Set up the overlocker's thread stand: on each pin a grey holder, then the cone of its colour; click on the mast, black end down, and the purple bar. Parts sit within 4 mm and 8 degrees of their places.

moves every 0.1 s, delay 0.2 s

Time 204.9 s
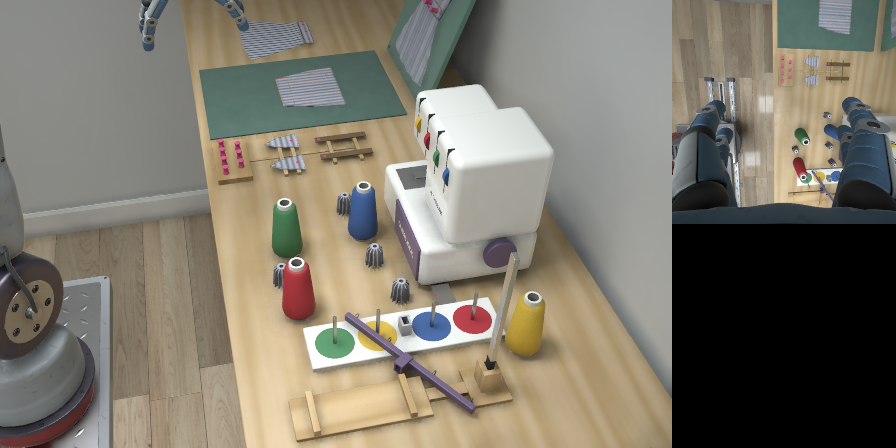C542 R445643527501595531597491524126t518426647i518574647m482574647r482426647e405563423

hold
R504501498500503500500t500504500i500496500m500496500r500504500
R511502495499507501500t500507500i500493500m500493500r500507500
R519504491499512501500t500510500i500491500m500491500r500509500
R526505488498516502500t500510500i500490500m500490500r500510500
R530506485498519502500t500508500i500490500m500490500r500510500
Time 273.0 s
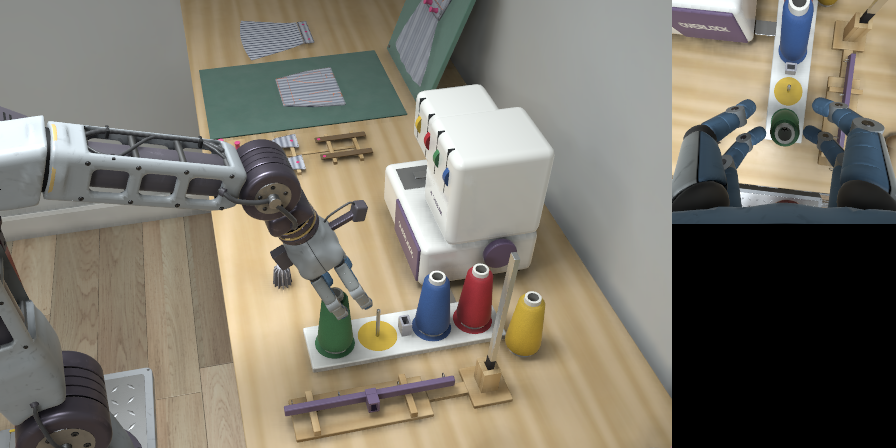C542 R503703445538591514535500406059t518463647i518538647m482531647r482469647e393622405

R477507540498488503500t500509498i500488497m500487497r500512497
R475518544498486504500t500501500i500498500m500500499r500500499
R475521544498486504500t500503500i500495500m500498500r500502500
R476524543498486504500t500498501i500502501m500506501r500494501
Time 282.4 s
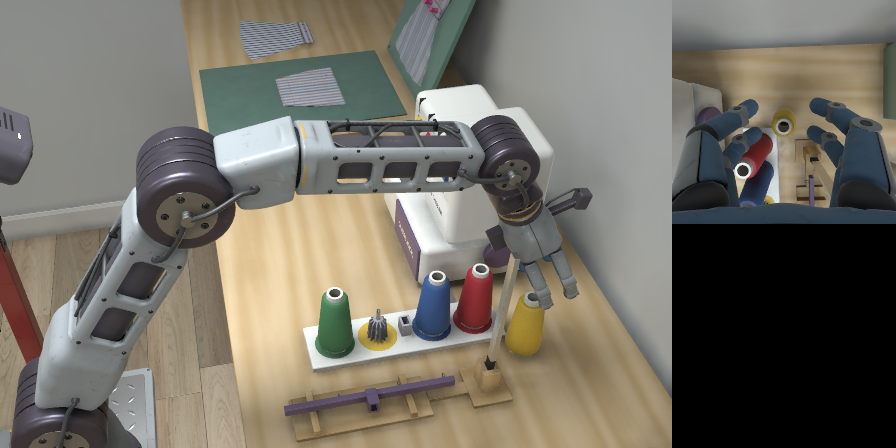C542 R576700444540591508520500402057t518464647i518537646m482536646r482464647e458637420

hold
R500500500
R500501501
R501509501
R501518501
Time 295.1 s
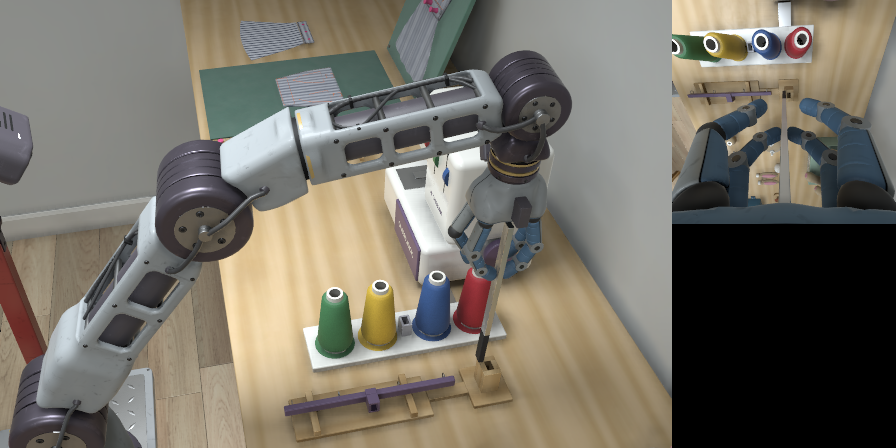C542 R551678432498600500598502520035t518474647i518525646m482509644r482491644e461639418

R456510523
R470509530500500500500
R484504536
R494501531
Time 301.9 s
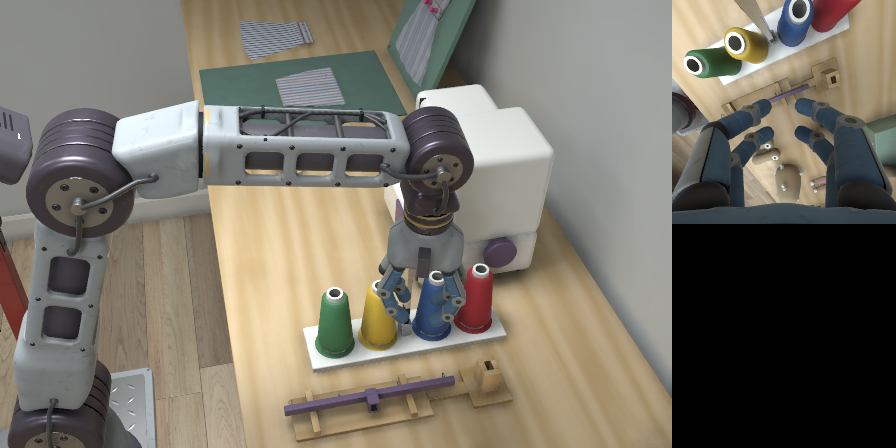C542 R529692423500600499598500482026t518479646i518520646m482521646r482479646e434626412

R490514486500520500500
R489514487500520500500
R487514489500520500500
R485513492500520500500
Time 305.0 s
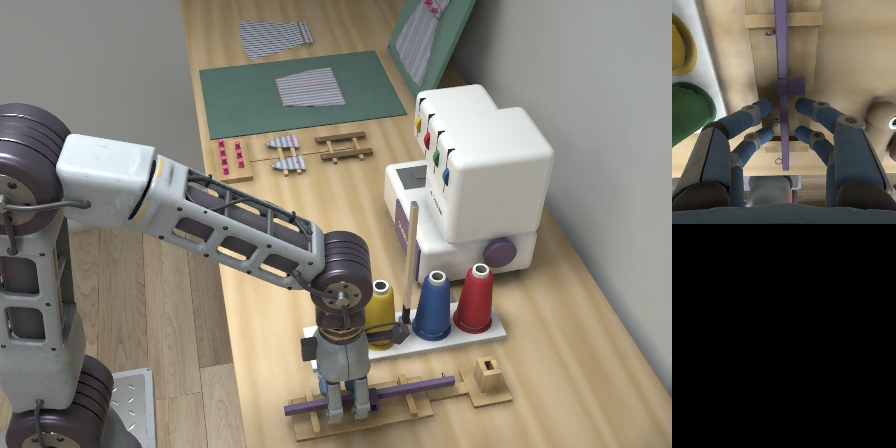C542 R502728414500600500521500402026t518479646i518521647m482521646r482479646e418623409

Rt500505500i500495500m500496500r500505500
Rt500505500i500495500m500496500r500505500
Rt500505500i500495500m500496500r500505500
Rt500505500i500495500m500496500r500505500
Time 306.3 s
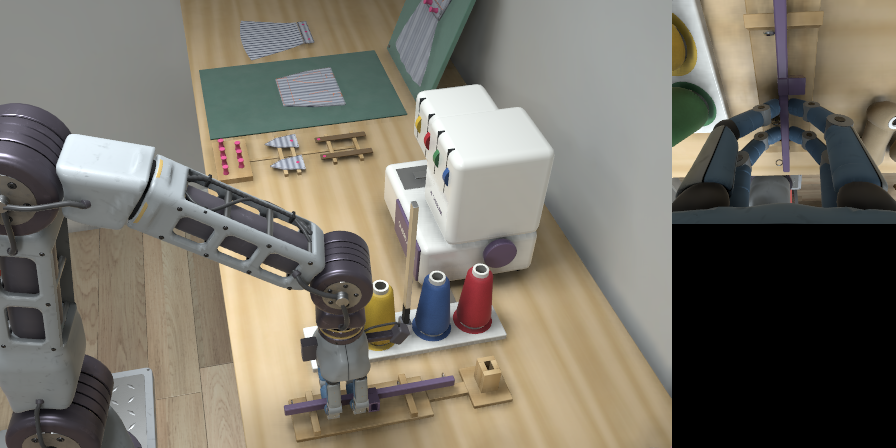C542 R502728414500600500521500402003t518491645i518510646m482510645r482492646e418623409

hold
R500498500
R500494500e500494500
R500487500e501486500
R500481500e501479500
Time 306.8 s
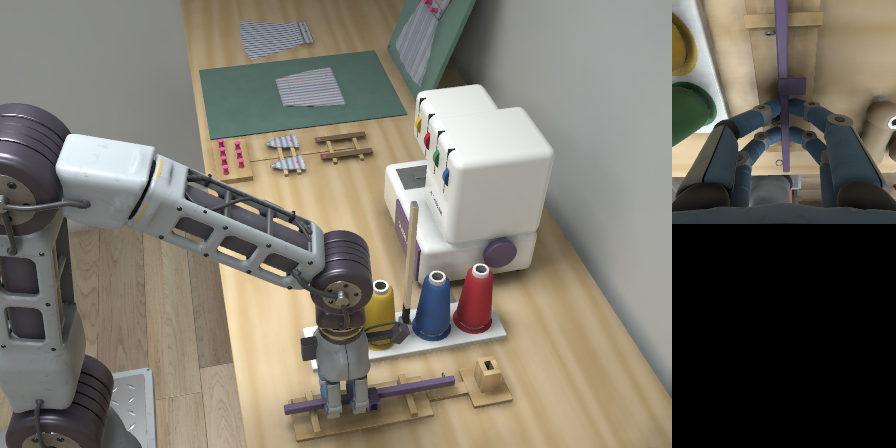C542 R502728414500600500521500402003t518492645i518510646m482510645r482492645e418623409

R500476500e500477500
R500471500e498477500
R500473500e498477500
R500477500e500478500
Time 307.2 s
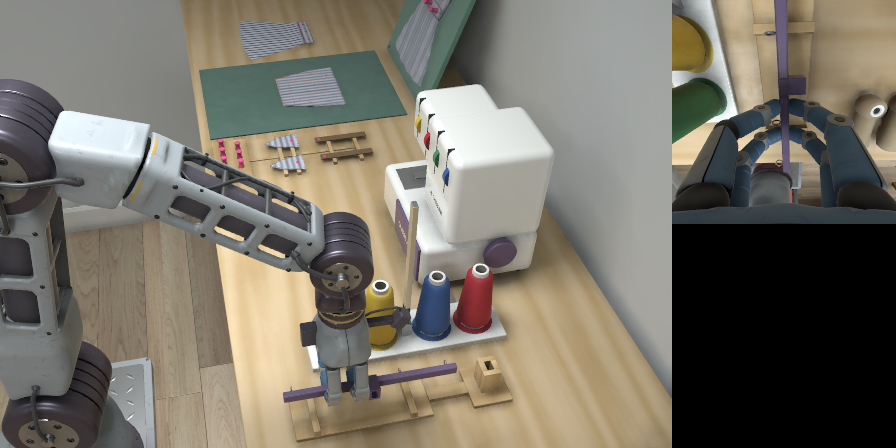C542 R502719414500600500521500402003t518492645i518510646m482510645r482492645e418615410

R500479500e501478500
R499478500e500478500
R499478500e500478500
R500478500e500478500
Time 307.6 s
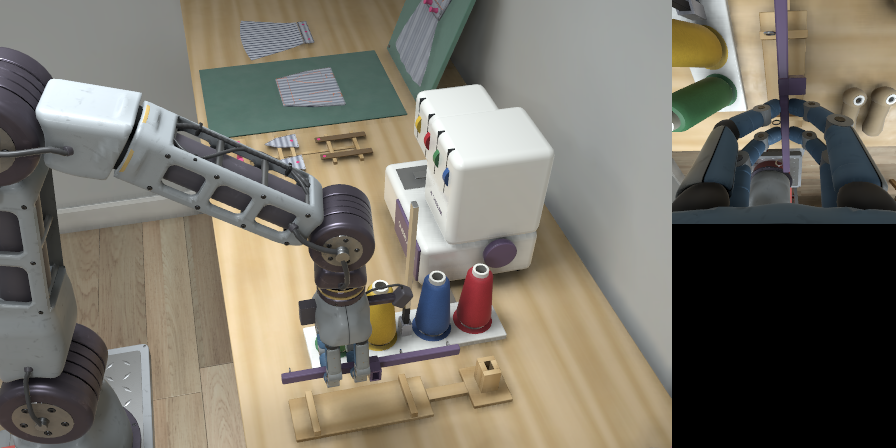C542 R502709414500600500521500402003t518492645i518510646m482510645r482492645e417606410

R500479500e500478500
R500479500e501478500
R500478500e500478500
R500478500e500478500
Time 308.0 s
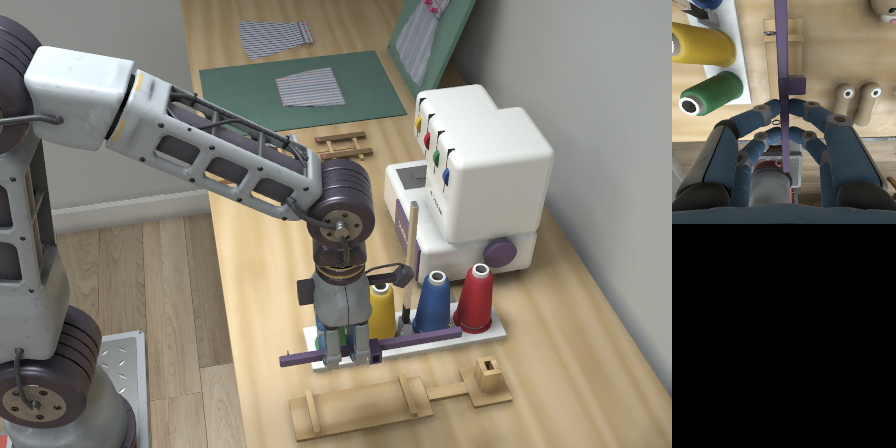C542 R502700414500600500521500402003t518492645i518510646m482510645r482492645e417597410

R500478500e500478500
R500480500e501478499
R500484500e503479499
R500491500e503487500
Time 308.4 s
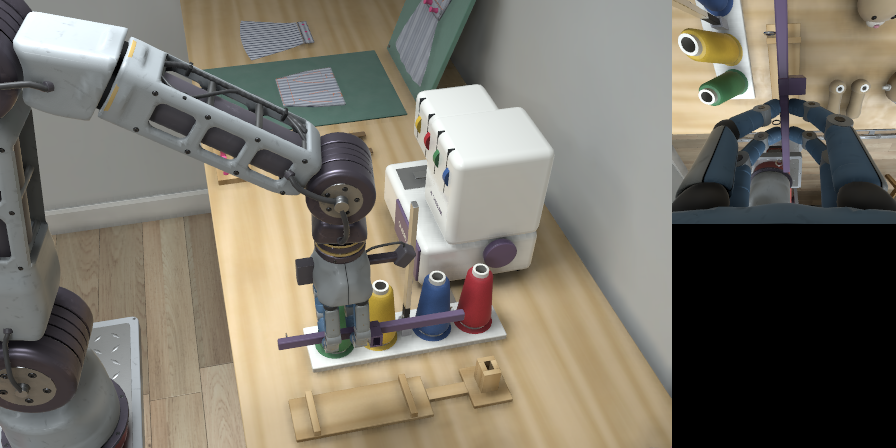C542 R502691414500600500521500402003t518492645i518510646m482510645r482492645e417588409

hold
R501500500
hold
hold
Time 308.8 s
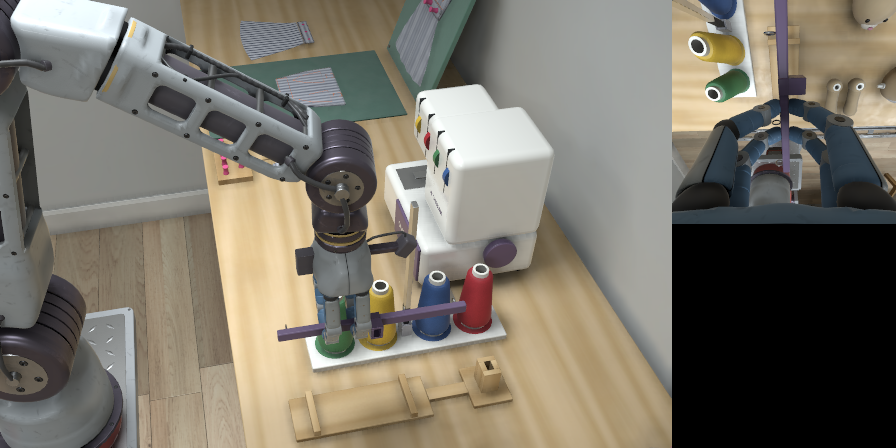C542 R502689414500600500521500402003t518492645i518510646m482510645r482492645e418582409

hold
R499488500
R500476501501501501500
R502470504505501505500
R506474508510502509500
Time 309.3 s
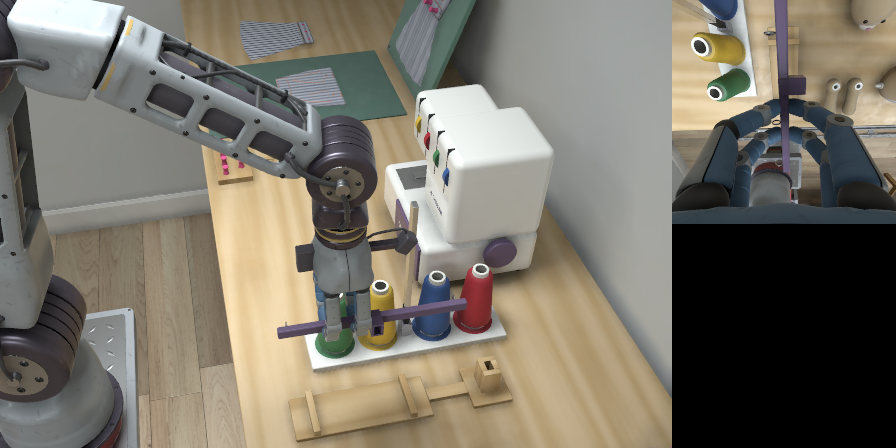C542 R502686414500600500521500402003t518492645i518510646m482510645r482492645e417582409

R508479511514502512500
R508483513516502513500
R508487512517501512500
R508489512518501511500
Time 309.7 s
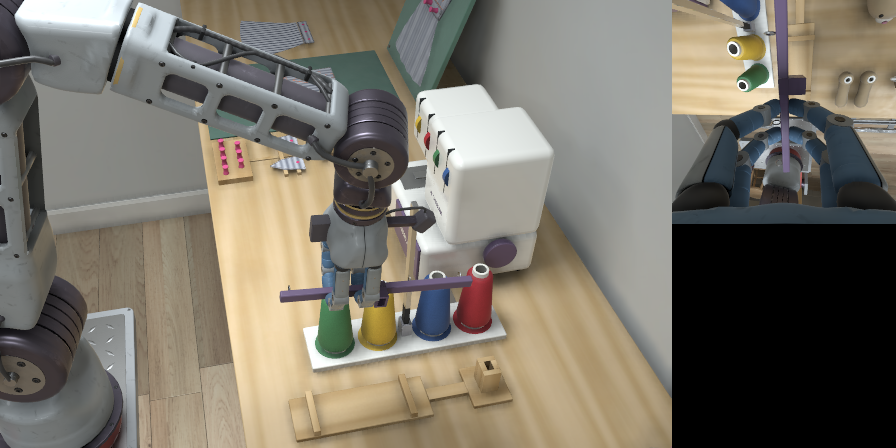C542 R504675418487598514517516403003t518492645i518510646m482510645r482492645e421583409

R508491512518502510500
R507492512519502509500
R507492510519502508500
R507493510520502507500
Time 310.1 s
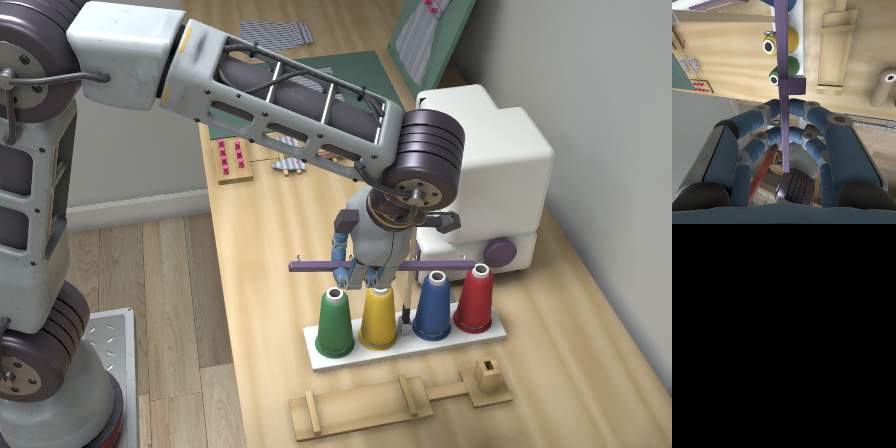C542 R507671424473589538510541410003t518492645i518510646m482510645r482492645e432586407

R506493511520502506500
R506493510520502504500
R506493510520502503500
R506493510521502503500
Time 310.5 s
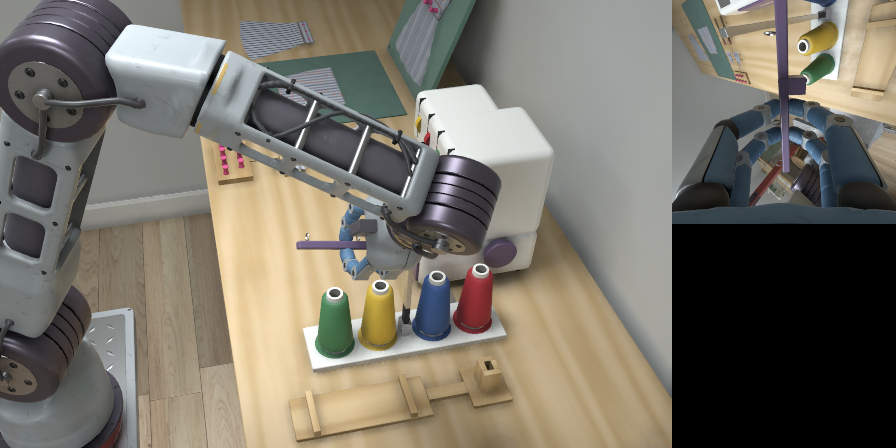C542 R509667429466572561503565424003t518492645i518510646m482510645r482492645e441589403

R506494511521503502500
R506494511521503501500
R505494511520504499500
R506494512520504499500
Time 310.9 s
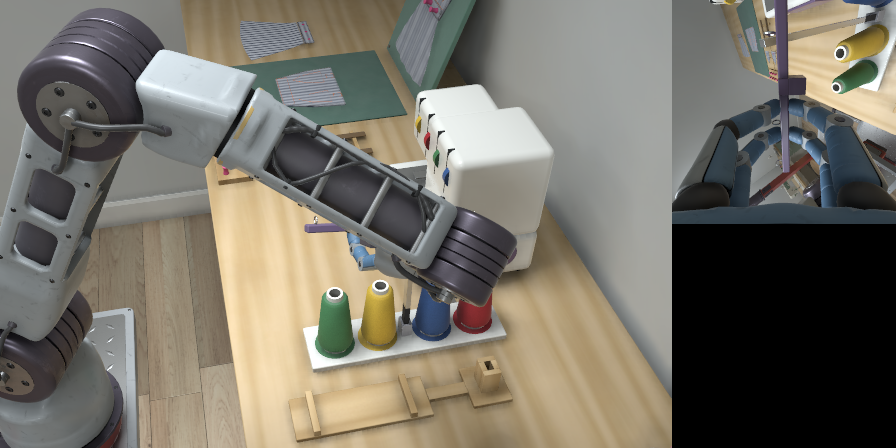C542 R511664434466550580497584446003t518492645i518510646m482510645r482492645e448592400

R506493513520505498500
R507494514520505497500
R506494515520505496500
R507496515519505496500
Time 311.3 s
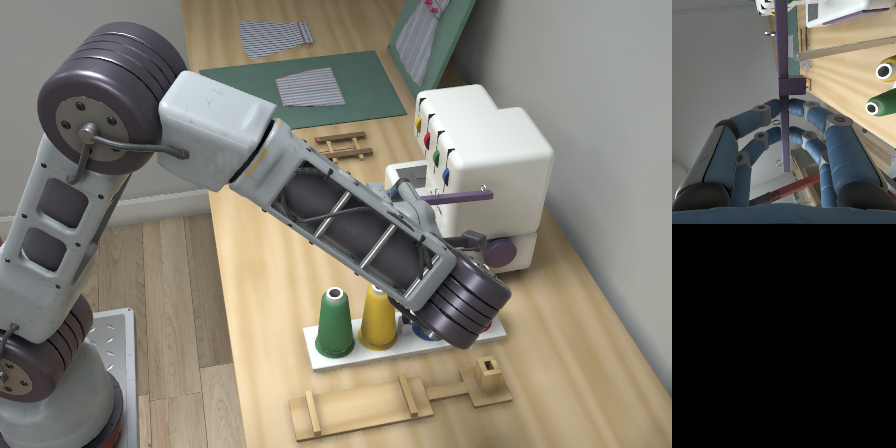C542 R514661439472526592496596472003t518492645i518510646m482510645r482492645e452594398

R506500513515505496500
R505504510510504497500t500535474m500452457
R502506506506502499500
R501506502
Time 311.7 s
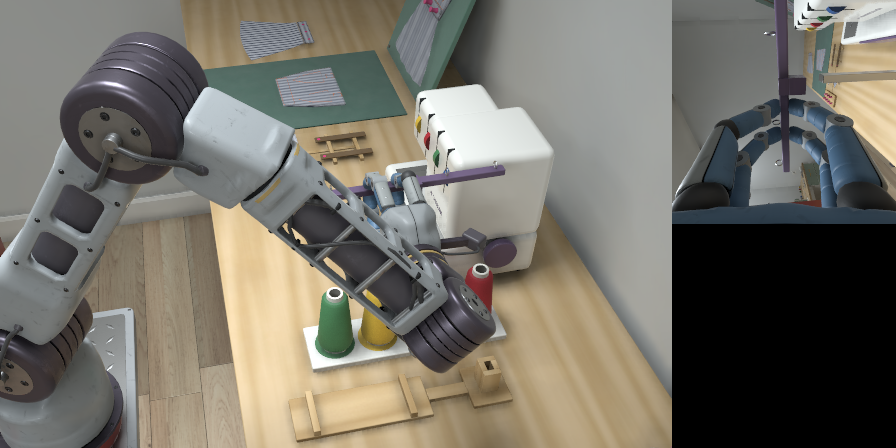C542 R517659445479505598500600495003t518492645i518510646m482510645r482492645e456596398

hold
hold
hold
hold
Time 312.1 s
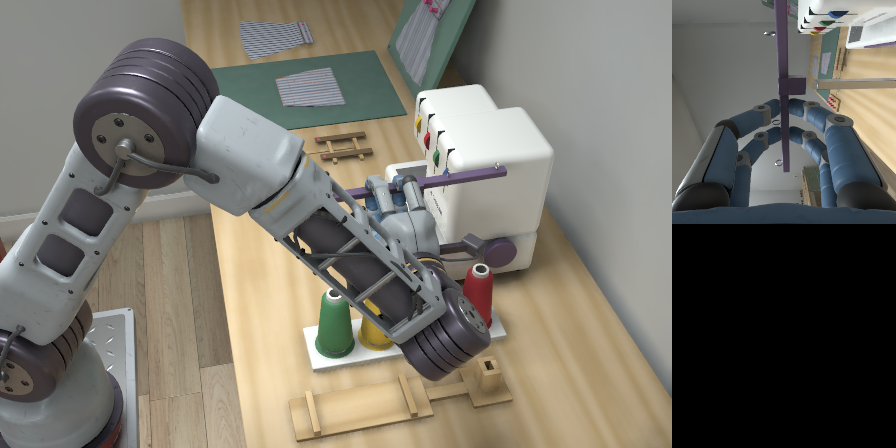C542 R517661446480501598500600499003t518491645i518510646m482510645r482492645e459598398

R499502500
R499504499499500501500
R500506499
R500506499
R500506500
R500505500
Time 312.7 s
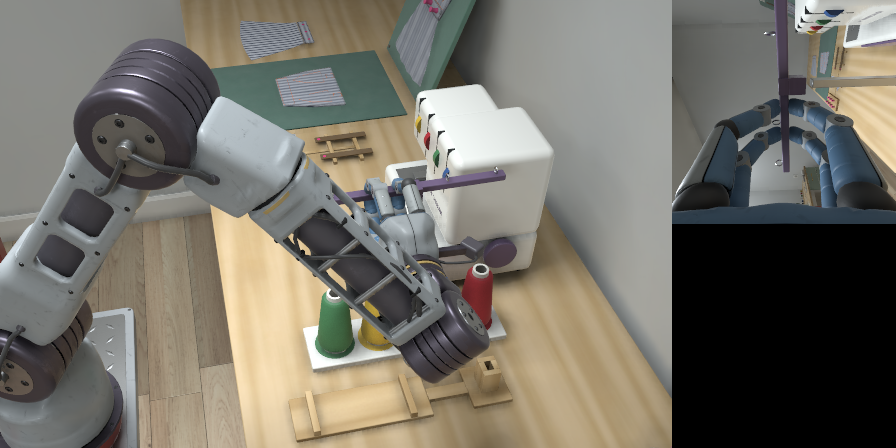C542 R517662446480502598499600498003t518491645i518510646m482510645r482492645e459598398

R500506500
R500506500
R500506500
R500506500
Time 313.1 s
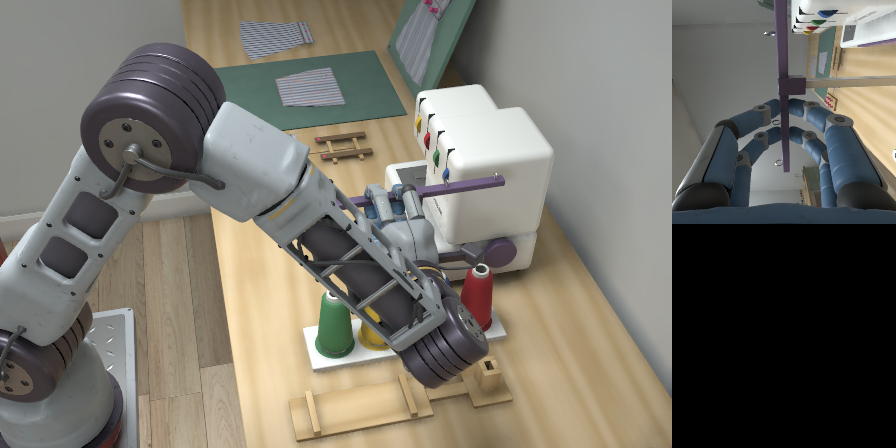C542 R517664446480502598499600498003t518491645i518510646m482510645r482492645e461599397

R500506500
R500505500
R500503500
hold
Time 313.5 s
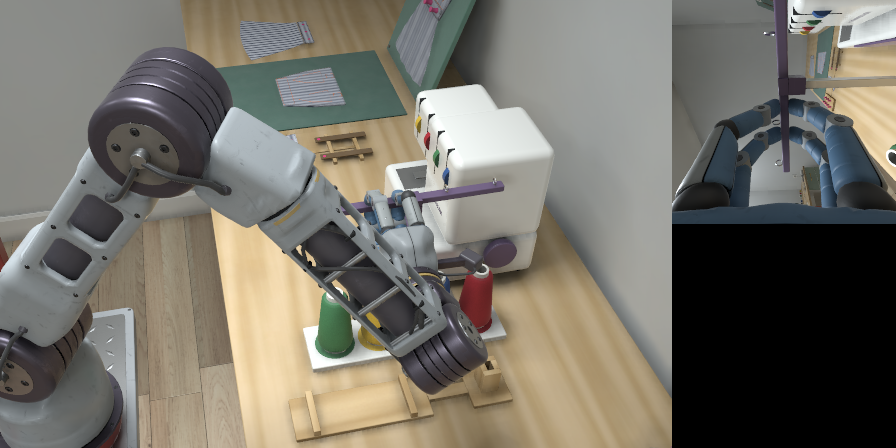C542 R517667446480502598499600498003t518491645i518510646m482510645r482492645e462600397

hold
R500500500500500500500
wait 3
R500500500
hold
hold
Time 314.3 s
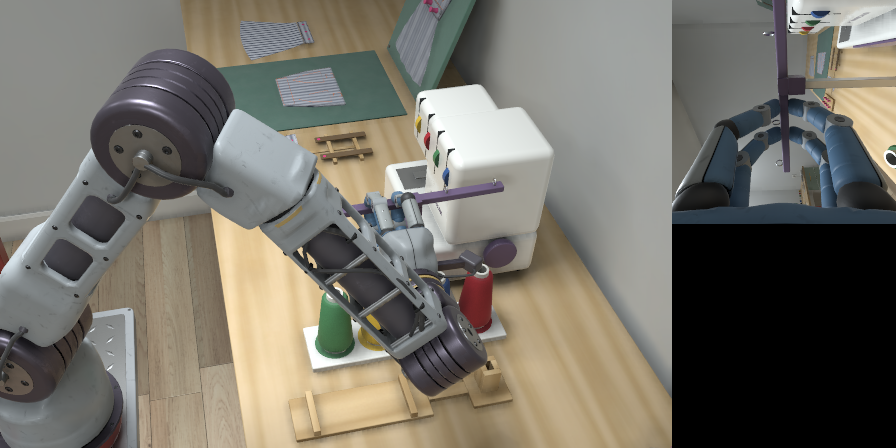C542 R517667446480502598500600498003t518491645i518510646m482510645r482492645e462600397

hold
Rt500534476i500452459m500453460r500546460
Rt500518491i500472485m500473485r500526485
Rt500499500i500499500m500499500r500501500
Ri500500501m500500501r500500501
Ri500500499m500500499r500500499
Rt500501499i500500499m500500499r500501499
Rt500500499i500501499m500500499r500500499
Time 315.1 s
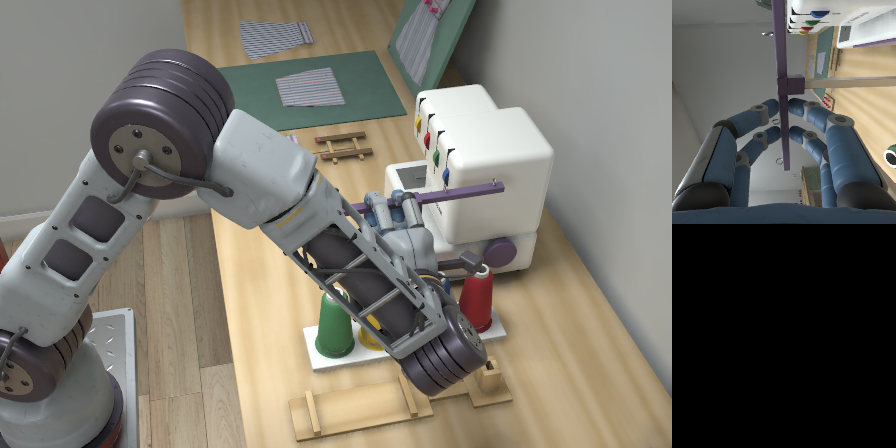C542 R517668446480502598500600498007t518488646i518512647m482512647r482489647e462600397

Rt500495500i500505500m500504500r500495500
Rt500489500i500510500m500510500r500489500
Rr500489500
Rt500495500m500505500r500493500
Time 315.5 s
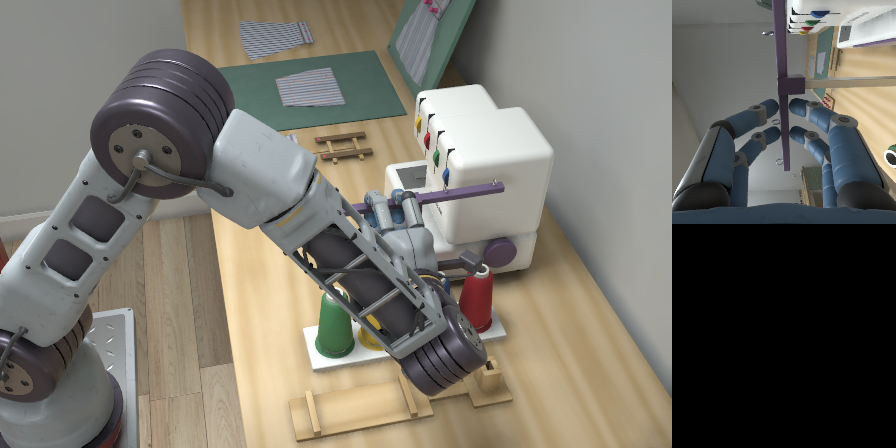C542 R517667446480502598500600498013t518485646i518515646m482515646r482487646e462600397

Rt500499501m500501501
hold
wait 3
R501500491499500501500
R503501482497498501500
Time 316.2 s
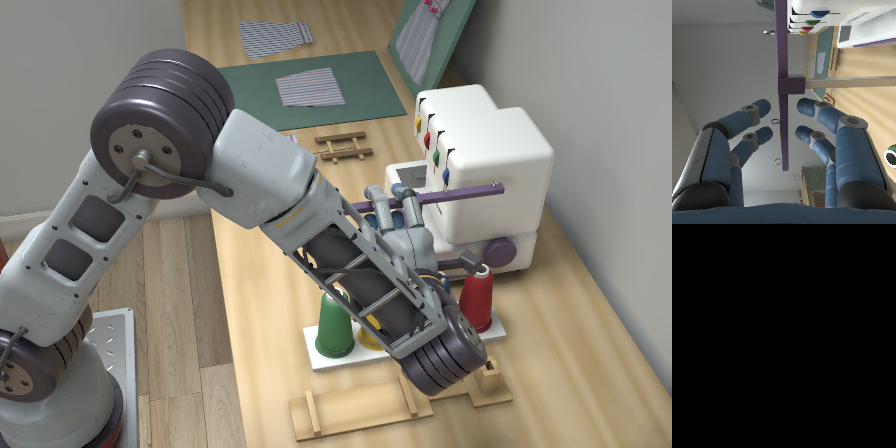C542 R517667446480502598500600498029t518478647i518522646m482522647r482478646e462600397

R504499481492495502500
R505497487487491503500
R505494493484490504500
R506493496483490504500
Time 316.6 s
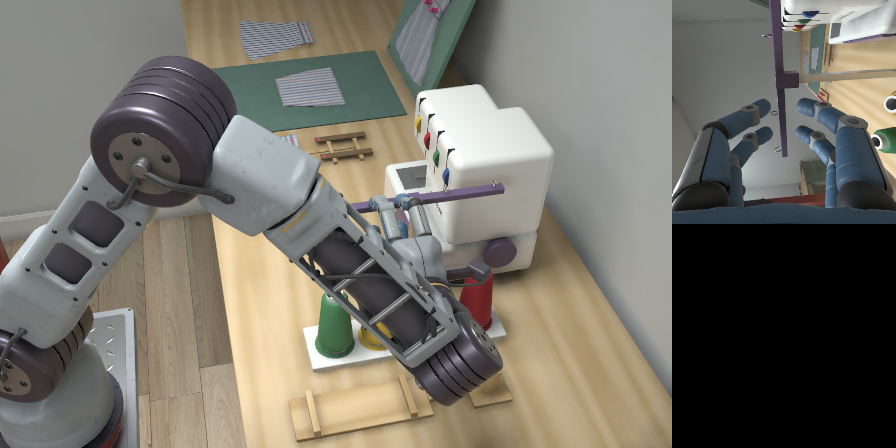C542 R518667440476509597498600490029t518478647i518522646m482522647r482478646e463601395

R506491499483490503500
R506491502482491502500
R505492505481492501500
R504492506481493500500
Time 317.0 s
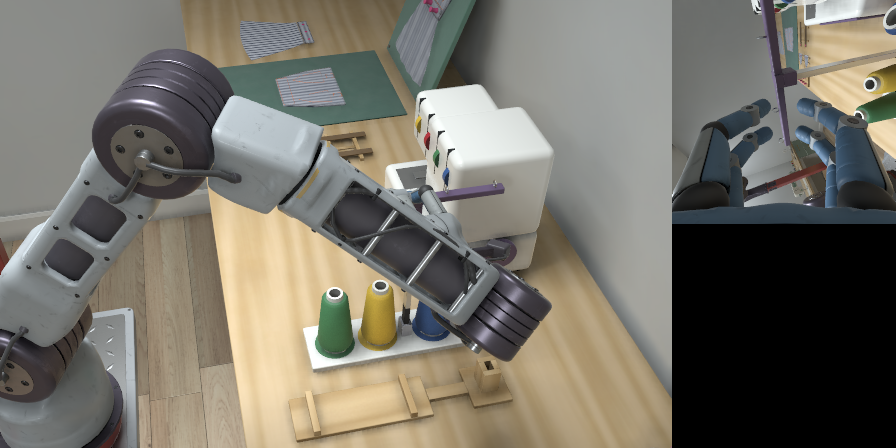C542 R520665438461530587497594467029t518478647i518522646m482522647r482478646e463600397

R504492507481493499500
R504492507481494498500
R503493507481495497500
R503493506481496496500
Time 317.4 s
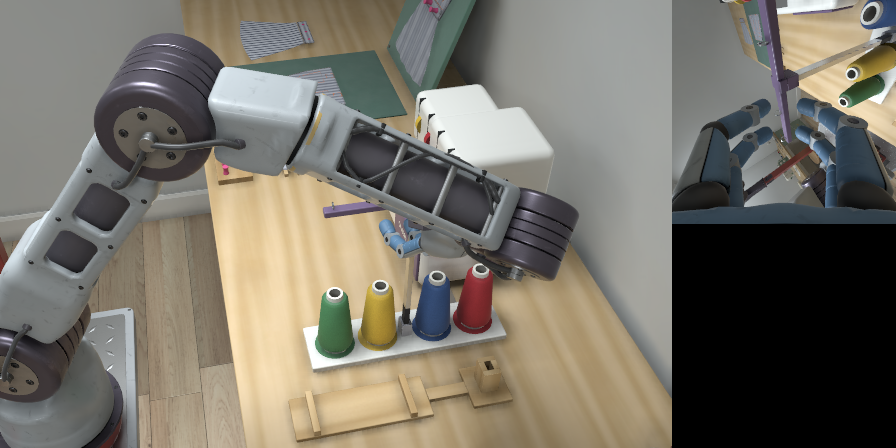C542 R522662440454552572503582443029t518478647i518522646m482522647r482478646e462599402

R503493507481497494500
R503493507481498494500
R502493507481498493500
R502493507482499492500
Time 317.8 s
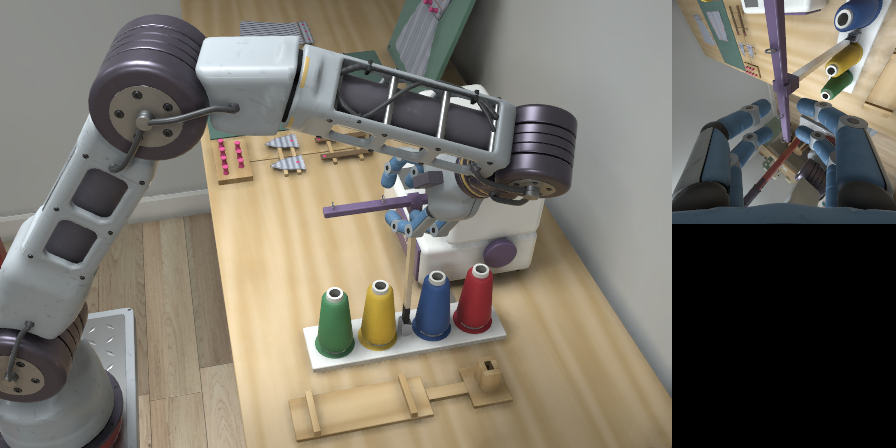C542 R523660442455572553511563423029t518478647i518522646m482522647r482478646e459597408

R502492508482500490500
R503494507483501489500
R502493508484501488500
R503494508484501487500
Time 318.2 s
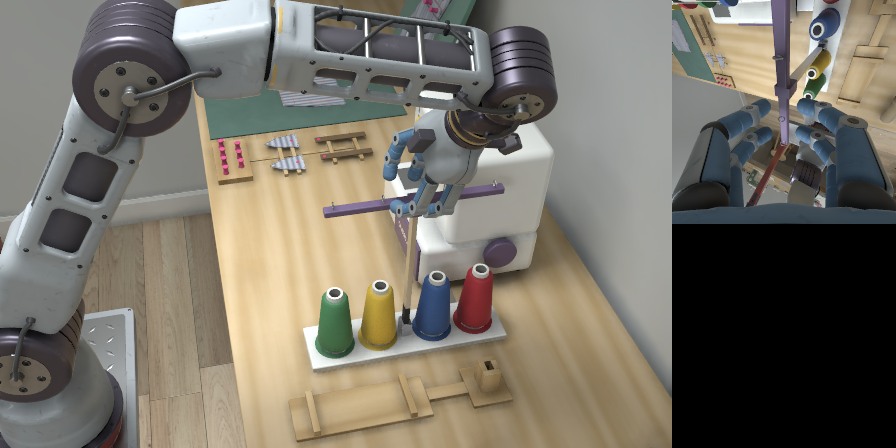C542 R524658445465588532519540410029t518478647i518522646m482522647r482478646e453594413

R503493509485502486500
R503494509486502486500
R502498509488502485500
R503504508489503486500
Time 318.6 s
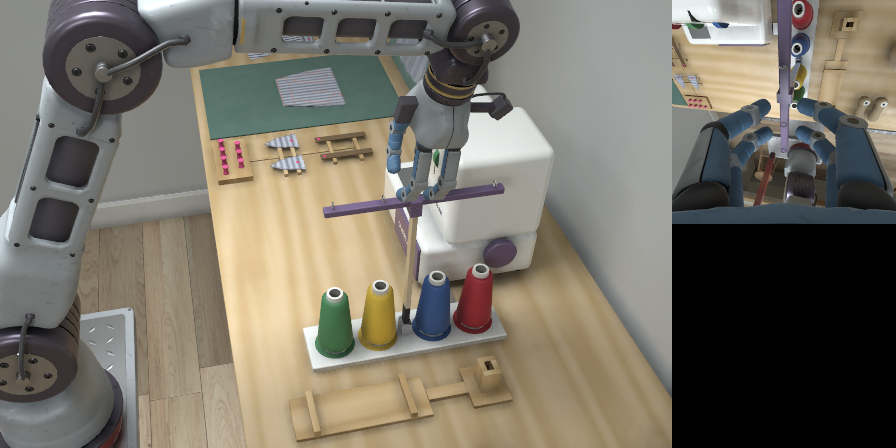C542 R526656447483598512522516404029t518478647i518522646m482522647r482478646e445591418

R502511505493502490500
R501516502
R500511500
hold
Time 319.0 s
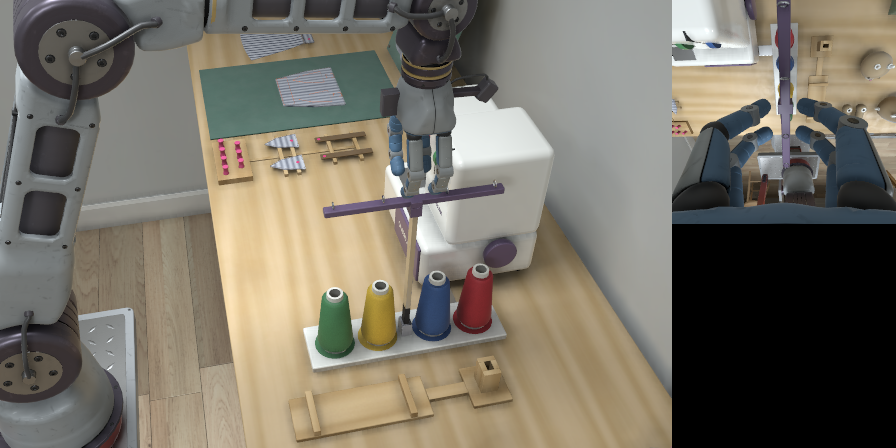C542 R527658450500600500521500402029t518478647i518522646m482522647r482478646e438588420

hold
R500507499500501500500
R500514499
R501515499
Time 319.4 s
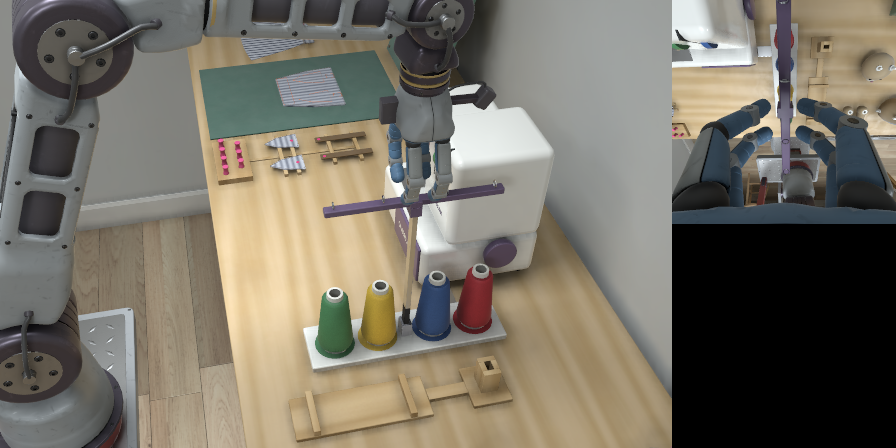C542 R527660450500600500521500402029t518478647i518522646m482522647r482478646e438588420

R501510500
R500506500
hold
hold
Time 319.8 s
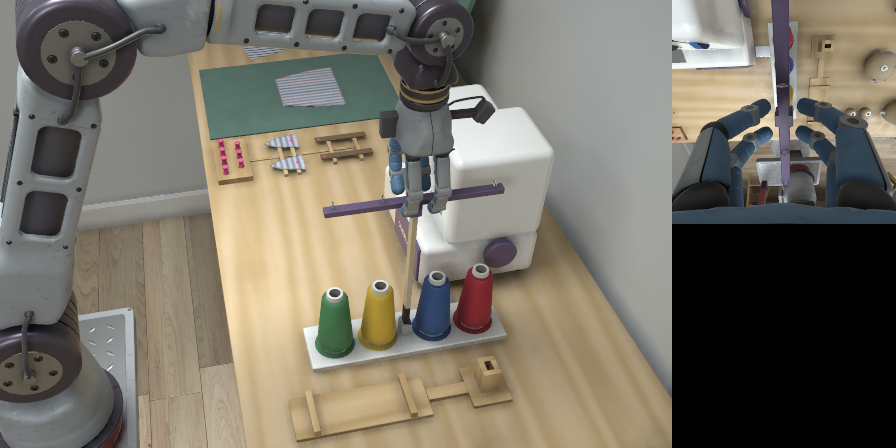C542 R528665449500600500520500402029t518478647i518522646m482522647r482478646e438588420

hold
Rt500504500i500497501m500496500r500502501
Rt500505500i500496501m500494500r500504501
Rt500505500i500495500
Rt500505500i500494500m500494500r500506500
Rt500505500i500494500m500494500r500506500
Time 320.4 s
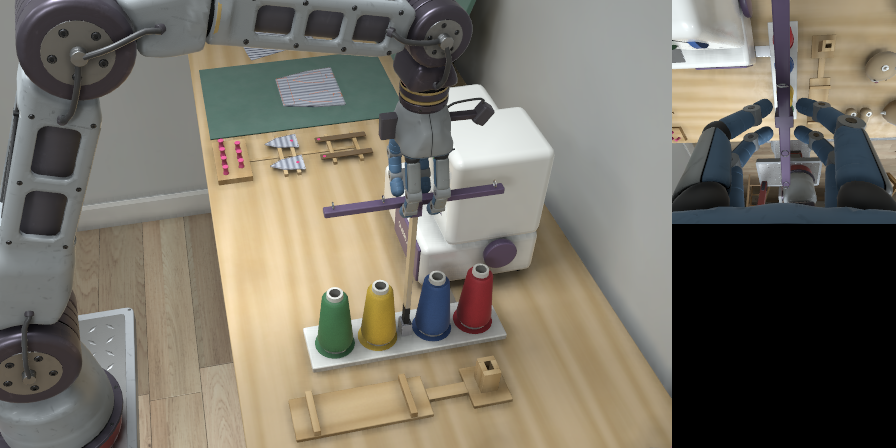C542 R527666449500600500520500402023t518481647i518521647m482519647r482479647e438588420

Rt500505500i500494500m500494500r500506500
Rt500505500i500494500m500494500r500506500
Rt500507497i500488495m500488495r500512495
Rt500522487i500467480m500467479r500533480
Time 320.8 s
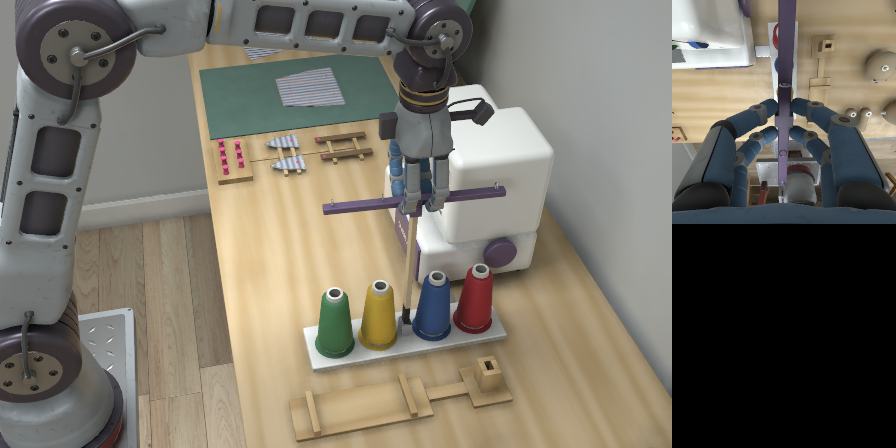C542 R527666449500600500520500402012t518487647i518515647m482513647r482485647e438588420

Rt500535476i500452461m500452460r500548462
Rt500538472i500449456m500449454r500550456
Rm500450455
Rt500536473
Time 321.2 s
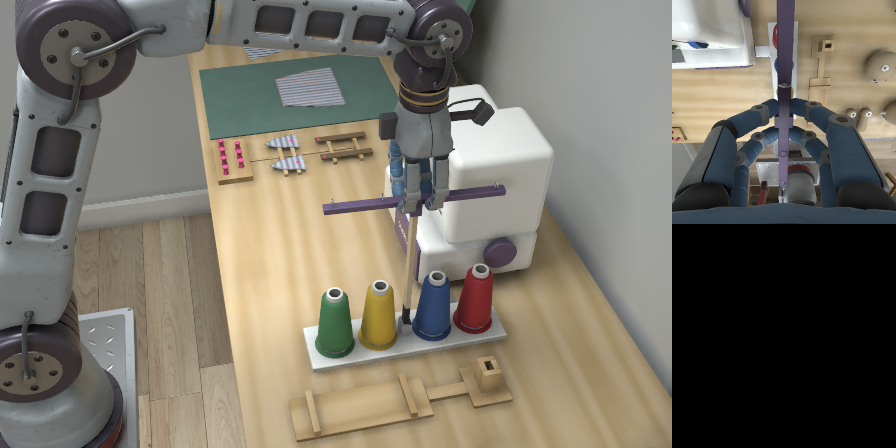C542 R527666449500600500520500402007t518489646i518512646m482511646r482488646e438588420

Rr500549458
Rt500536474
R500501500
R500504500
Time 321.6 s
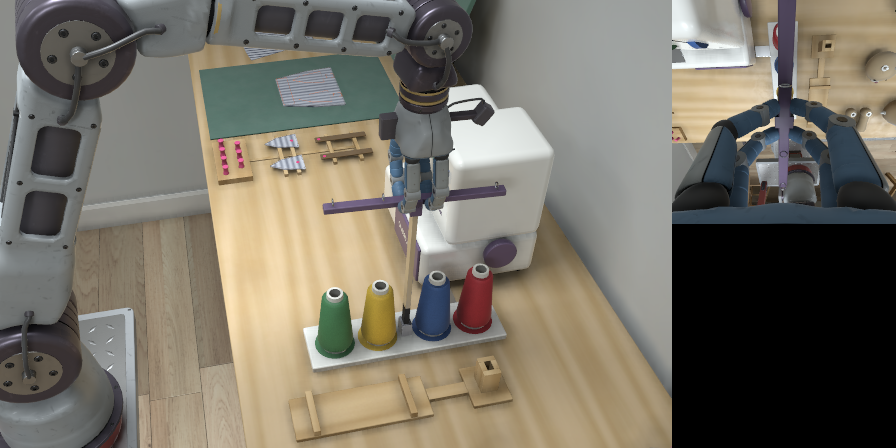C542 R527666449500600500520500402007t518490645i518512646m482511646r482488646e438588420

R500507500
R500509500
R500511500
R500514500
